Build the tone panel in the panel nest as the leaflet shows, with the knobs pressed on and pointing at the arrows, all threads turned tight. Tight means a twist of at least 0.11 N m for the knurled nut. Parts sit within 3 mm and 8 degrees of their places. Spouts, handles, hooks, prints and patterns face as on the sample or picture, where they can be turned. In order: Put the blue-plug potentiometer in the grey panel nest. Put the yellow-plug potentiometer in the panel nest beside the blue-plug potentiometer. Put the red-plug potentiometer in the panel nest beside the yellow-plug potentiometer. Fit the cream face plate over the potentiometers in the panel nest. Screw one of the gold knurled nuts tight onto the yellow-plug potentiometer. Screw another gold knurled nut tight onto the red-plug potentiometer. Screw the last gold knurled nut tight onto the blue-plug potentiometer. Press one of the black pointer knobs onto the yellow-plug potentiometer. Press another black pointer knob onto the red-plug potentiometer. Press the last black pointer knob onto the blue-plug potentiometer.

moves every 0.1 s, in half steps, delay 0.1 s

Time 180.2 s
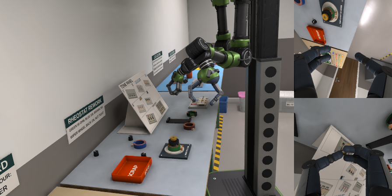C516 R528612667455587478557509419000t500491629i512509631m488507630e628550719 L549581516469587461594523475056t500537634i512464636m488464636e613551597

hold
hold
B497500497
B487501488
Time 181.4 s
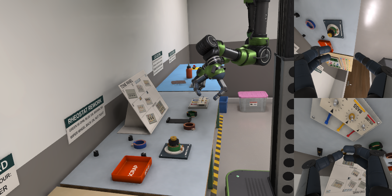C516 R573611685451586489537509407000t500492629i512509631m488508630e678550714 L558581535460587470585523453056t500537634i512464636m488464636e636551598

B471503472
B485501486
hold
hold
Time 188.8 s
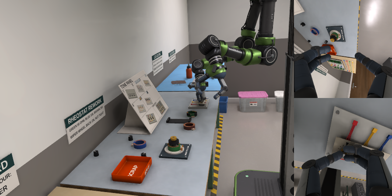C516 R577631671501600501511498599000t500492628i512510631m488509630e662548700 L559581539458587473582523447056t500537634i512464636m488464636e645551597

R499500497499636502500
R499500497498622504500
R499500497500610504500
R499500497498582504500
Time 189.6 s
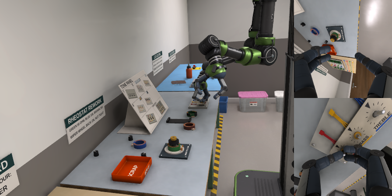C516 R577631672500600500592500539000t500492628i512510631m488509631e673550700 L559581539458587473582523447056t500537634i512464636m488464636e645551597

hold
R502498501
hold
hold
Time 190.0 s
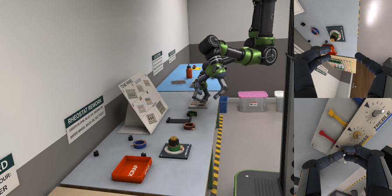C516 R577631672500600500592500538000t500492628i512510631m488509631e673550700 L559581539458587473582523447056t500537634i512464636m488464636e645551597

R501500498
hold
R502498501
hold
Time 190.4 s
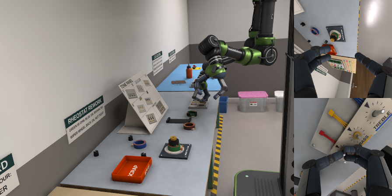C516 R577631672500600500592500538000t500492628i512510631m488509631e673550700 L559581539458587473582523447056t500537634i512464636m488464636e645551597

hold
hold
Rt500503498
Rt500500499i500498498m500499499
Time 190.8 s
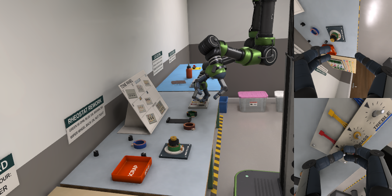C516 R577631672500600500592500538000t500492629i512510631m488509631e673550700 L559581539458587473582523447056t500537634i512464636m488464636e645551597

Rt500495501i500502499m500503500
Rt500493501i500504499m500505500
Rt500493501i500505499m500506500
Rm500505500
Rt500499500i500502500m500502500
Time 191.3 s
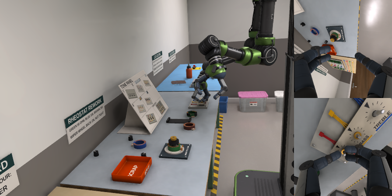C516 R577631672500600500592500538009t500486629i512513630m488513630e673550700 L559581539458587473582523447056t500537634i512464636m488464636e645551597

hold
R503500499500490500500
R503498499500460500500
R502496496500430500500
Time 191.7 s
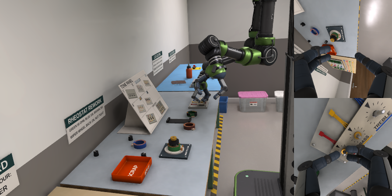C516 R577631672500600500591500541012t500485629i512514630m488515630e673550700 L559581539458587473582523447056t500537634i512464636m488464636e645551597

R502494496500404500500
R502494496500384500500
R501494498500370500500
R501494498497360501500
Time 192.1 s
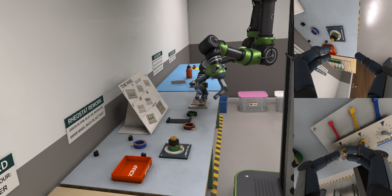C516 R577630671501600501555499584012t500485629i512514630m488515630e669550700 L559581539458587473582523447056t500537634i512464636m488464636e645551597

R501496498497354501500
R502498501498352499500
R502498501500352500500
R504498502501354498500
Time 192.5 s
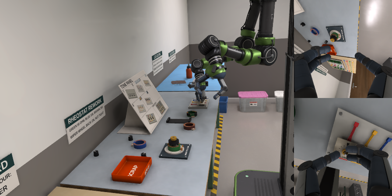C516 R577630671499600500463499593012t500485629i512514630m488515630e652545699 L559581539458587473582523447056t500537634i512464636m488464636e645551597

R505498503501354498500
R505498503501354498500
R505498503501354498500
R504498502501354498500
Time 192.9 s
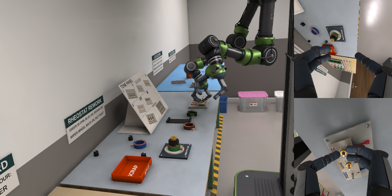C516 R577630671499600500409499542012t500485629i512514630m488515630e641541695 L559581539458587473582523447056t500537634i512464636m488464636e645551597

R502498501501352498500
R501498503501352498500
R503498504501354498500
R503498504500354500500
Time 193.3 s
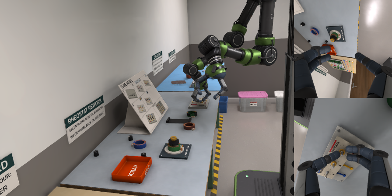C516 R577630671500600499409500458012t500485629i512514630m488515630e635537689 L559581539458587473582523447056t500537634i512464636m488464636e645551597

R504498502500354500500
R504498502502354501500
R502498501502354501500
R501500503502354501500
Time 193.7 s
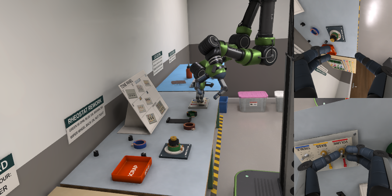C516 R577630671500600499483499401012t500485629i512514630m488515630e647542687 L559581539458587473582523447056t500537634i512464636m488464636e645551597

R501500503502352501500
R502500501499352502500
R504500502499352502500
R504500502499354502500
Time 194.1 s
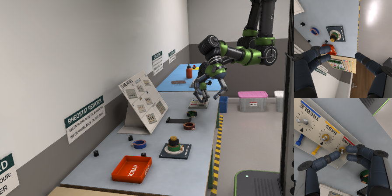C516 R577630671501600500556499417012t500485629i512514630m488515630e658547691 L559581539458587473582523447056t500537634i512464636m488464636e645551597

R502502501499358502500
R500504500498372504500
R500504500498386504500
R500504500496408503500
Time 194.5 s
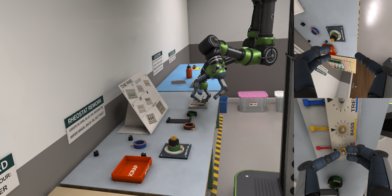C516 R577631671502600501599499484012t500485629i512514630m488515630e670550698 L559581539458587473582523447056t500537634i512464636m488464636e645551597

R500502500498442504500
hold
hold
hold
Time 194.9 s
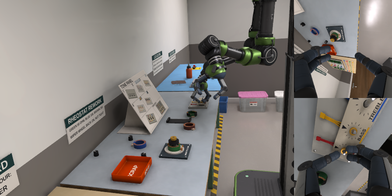C516 R577631671500600500599500517012t500485629i512515630m488515630e673550700 L559581539458587473582523447056t500537634i512464636m488464636e645551597

hold
Rt500505500i500495500m500495500
hold
Rt500505500i500501500m500495500
Rt500499500i500502500m500495500
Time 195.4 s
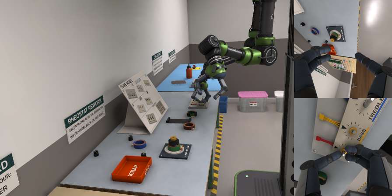C516 R577631671500600500599500517006t500489630i512513631m488511631e673550700 L559581539458587473582523447056t500537634i512464636m488464636e645551597

Rt500499500m500495500
Rm500495500
R502498501t500502499i500498499m500500499
Rt500505498i500496499m500500499
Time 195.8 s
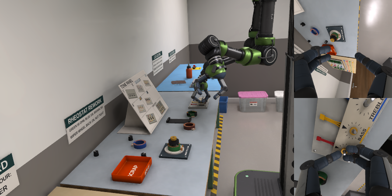C516 R577631671500600500599500517005t500488630i512515631m488506631e673550700 L559581539458587473582523447056t500537634i512464636m488464636e645551597

Rt500507497i500495498m500499498
Rt500504498m500499499
Rt500503499m500498499
Ri500495498
Rt500503499
hold
R504500502500512500500
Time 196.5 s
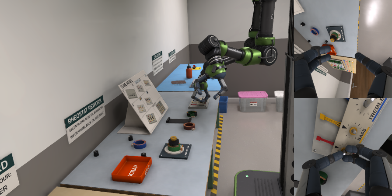C516 R577631671500600500599500517000t500493628i512514631m488504629e673550700 L559581539458587473582523447056t500537634i512464636m488464636e645551597

R504500502500542500500t500503498i500494497m500499500
R504500502500572500500
R504500502500600500500t500504498
R502500501500620500500
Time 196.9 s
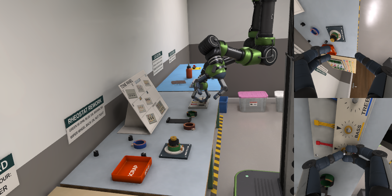C516 R577631671501600500600499490000t500493628i512514631m488504629e672550699 L559581539458587473582523447056t500537634i512464636m488464636e645551597

R501500503500636500500
R502500501502644501500
R502500501502648501500
R503500499502648501500
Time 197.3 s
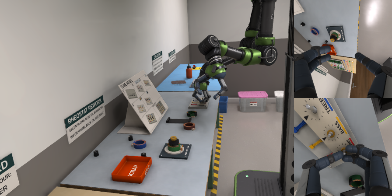C516 R577631672500600500555500416000t500493628i512514631m488504629e660547692 L559581539458587473582523447056t500537634i512464636m488464636e645551597

R504500497500648500500
R504500497500648500500
R503500495499648497500
R503500495499646497500
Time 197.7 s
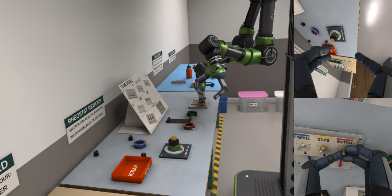C516 R577631672499600500482500402000t500492628i512513631m488504629e650543688 L559581539458587473582523447056t500537634i512464636m488464636e645551597

R504500493499646497500
R502502492498646499500
R502502492498648499500
R500502491497648501500
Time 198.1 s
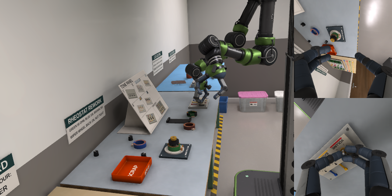C516 R578631672499600501409500459000t500491628i512512631m488504629e636537688 L559581539458587473582523447056t500537634i512464636m488464636e645551597

R498502490496648500500
R497502492496648500500
R497502492496648500500
R495502493497648501500
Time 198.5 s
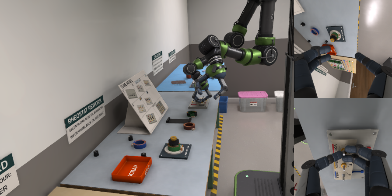C516 R578631672500600501405499532000t500493628i512512630m488504629e637538692 L559581539458587473582523447056t500537634i512464636m488464636e645551597

R498502495497648501500m500499500
R498502495496650503500
R497502496496650503500
R497500496498648504500
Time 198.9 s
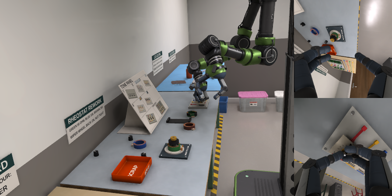C516 R577631671501600502464499593000t500493628i512512630m488504629e649544698 L559581539458587473582523447056t500537634i512464636m488464636e645551597

R498500499498646504500
R500502500498644504500
R500500500498638504500
R501500498498624504500
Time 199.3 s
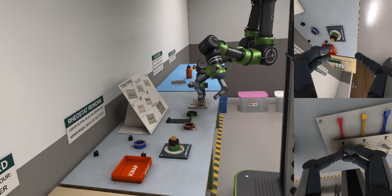C516 R577631671502600501546498589000t500493628i512512630m488504629e664549700 L559581539458587473582523447056t500537634i512464636m488464636e645551597

R501500498498610504500
R500500500498590504500
R498500499498558504500
hold
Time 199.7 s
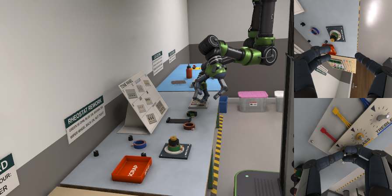C516 R577631671502600500589498545000t500493628i512512630m488504629e671550700 L559581539458587473582523447056t500537634i512464636m488464636e645551597

hold
Ri500495498
hold
R502498501500500500500
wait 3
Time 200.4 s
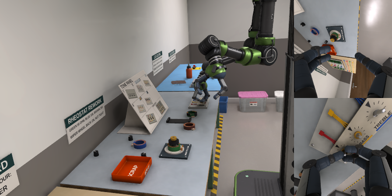C516 R577631671501600500592499538000t500493628i512512631m488504629e672550700 L559581539458587473582523447056t500537634i512464636m488464636e645551597

hold
R501500498499500502500t500500499i500497499m500501500
Rt500495501i500500499m500506501
Rt500492502i500502500m500509501
Rt500492502m500510502
Rm500510502
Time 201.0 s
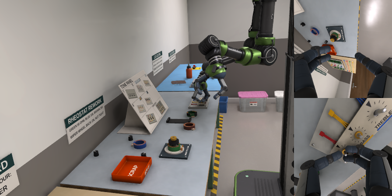C516 R576631671501600500592500538007t500487629i512515630m488508629e672550700 L559581539458587473582523447056t500537634i512464636m488464636e645551597

Rm500510502
Rm500510503
R507500499500492500500m500510503
R507498499500464500500m500510503
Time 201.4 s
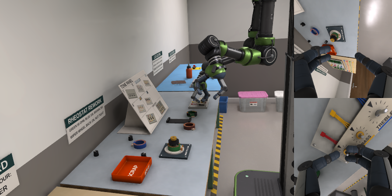C516 R576631671500600500592500539012t500485630i512515630m488513629e672550700 L559581539458587473582523447056t500537634i512464636m488464636e645551597

R507498499500432500500m500508503
R506496501500406500500
R504496500498386499500i500499500m500507503
R504494502497370501500
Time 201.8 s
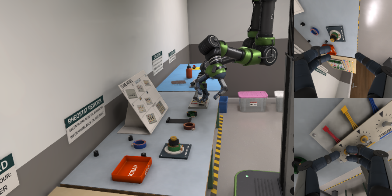C516 R577631671501600501571499571013t500485630i512515630m488514630e671550700 L559581539458587473582523447056t500537634i512464636m488464636e645551597

R503496504497360501500m500507504
R503496504497354501500i500499500
R503498504498352499500
R503498504498352499500i500499500
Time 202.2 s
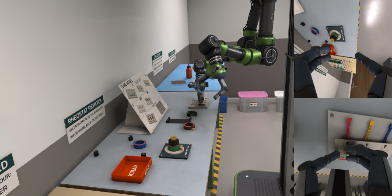C516 R577630670500600501498499600012t500485630i512514631m488514630e660548700 L559581539458587473582523447056t500537634i512464636m488464636e645551597

R502498505498352499500
R500496504498352499500m500508504
R496496503499352497500m500508505
R495496502499352497500m500509505
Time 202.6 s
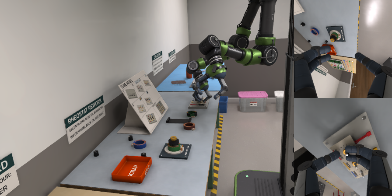C516 R578631671499600501422499563011t500485630i512513631m488513630e645543697 L559581539458587473582523447056t500537634i512464636m488464636e645551597

R495496502499352497500i500501500
R494496499498350499500
R498496499501350498500i500502501m500505503
R504498500503352499500i500501500m500496498
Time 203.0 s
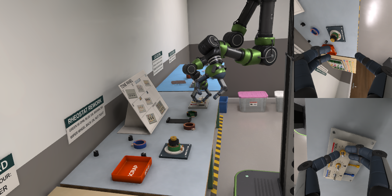C516 R577631671499600499402499481015t500485630i512513631m488521634e635537690 L559581539458587473582523447056t500537634i512464636m488464636e645551597

R505496503503354499500m500494497
R505498503502354501500m500494497
R503498504500354500500
R501498503500354500500m500498499
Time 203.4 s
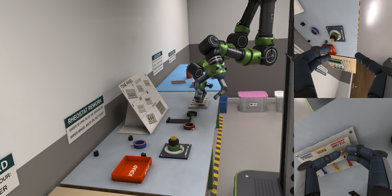C516 R577630671500600499451499413013t500485630i512514631m488515632e640539686 L559581539458587473582523447056t500537634i512464636m488464636e645551597

R501498503502354501500
R502498501502354501500
R504500502502352501500
R504500502499354502500
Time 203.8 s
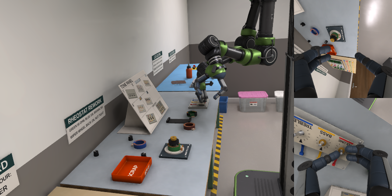C516 R577630671501600499534499406012t500485630i512514631m488514631e654545689 L559581539458587473582523447056t500537634i512464636m488464636e645551597

R504502502499354502500
R502502501499358502500
R500504500498372504500
R500504500498386504500
